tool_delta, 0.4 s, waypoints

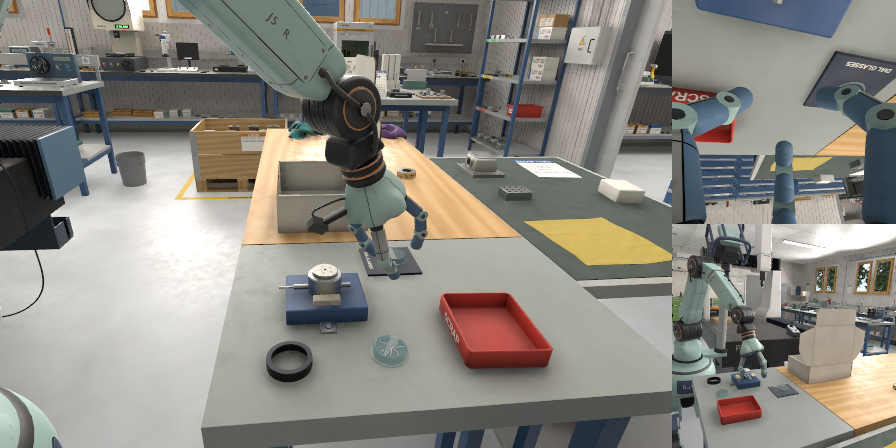R 98 300 553, 36 91 20, 13 -26 96, 61, tips 0 -38 146, 33 19 147, -33 19 147. Base. Camera 376, 1 41 91, 100 -2 0

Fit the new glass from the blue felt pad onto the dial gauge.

R508574525516536445501i500499500m500500500 B500500500
